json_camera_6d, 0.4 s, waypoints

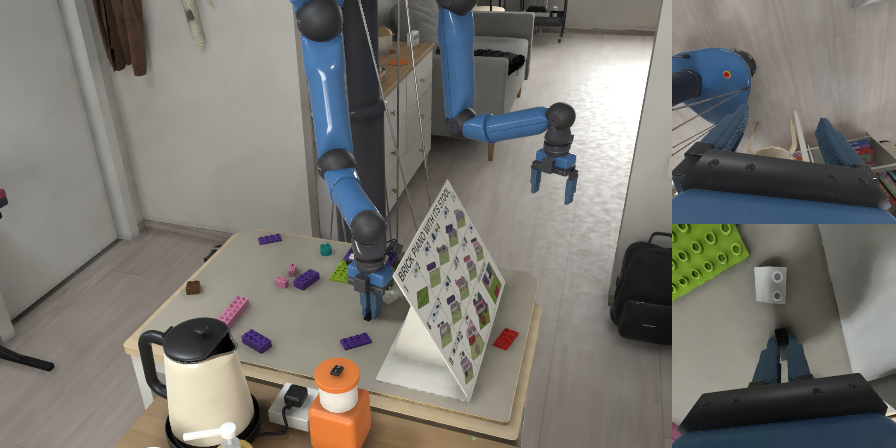R 83 200 1507, 6 87 49, 82 24 -52, 15. L 598 -85 1805, 6 87 49, 67 33 -67, 94. Base. Camera 938, -6 -87 -49
{"right": {"position": [0.083, 0.200, 1.507], "rotation": [0.570, -0.432, 0.699, 0.819, 0.241, -0.520], "gripper": 0.015}, "left": {"position": [0.598, -0.085, 1.805], "rotation": [0.743, -0.366, 0.561, 0.667, 0.327, -0.670], "gripper": 0.094}, "base": [0.000, 0.000, 0.000]}

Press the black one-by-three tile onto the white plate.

{"right": {"position": [0.083, 0.162, 1.508], "rotation": [0.418, -0.466, 0.780, 0.907, 0.160, -0.390], "gripper": 0.000}, "left": {"position": [0.598, -0.085, 1.805], "rotation": [0.744, -0.367, 0.558, 0.665, 0.328, -0.671], "gripper": 0.094}, "base": [0.000, 0.000, 0.000]}
